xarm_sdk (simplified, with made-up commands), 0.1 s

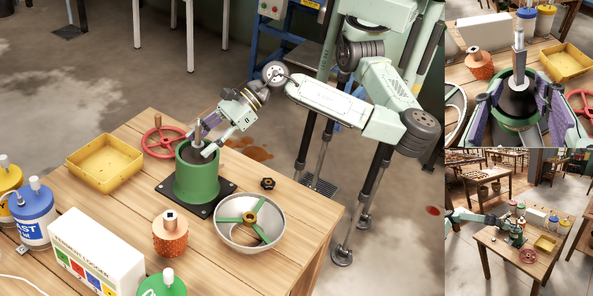R 781 -166 159, 77 -33 -55, -39 -92 0, 51. Base. Camera 1479 342 902, -63 -41 -66, -58 81 6
arm.set_servo_cartesian([781.2, -166.3, 159.1, 179.7, -56.4, -22.9])
arm.set_gripper_position(360)
base.move(0.0, 0.0, 0.0)

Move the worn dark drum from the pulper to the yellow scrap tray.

arm.set_servo_cartesian([784.3, -167.5, 156.5, 179.7, -56.5, -22.9])
